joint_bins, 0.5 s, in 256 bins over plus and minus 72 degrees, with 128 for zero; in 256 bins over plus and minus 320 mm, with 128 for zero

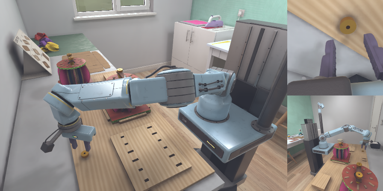R joints -27 69 -68 70 35 93 66, 698 -17 67, 0 0 -100, -77 63 0, 39. Torso joints 447. Base. Camera 677 475 540, -38 -76 -53, -89 45 0

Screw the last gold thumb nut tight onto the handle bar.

127 132 127 132 135 124 126 140 128 128 128 128
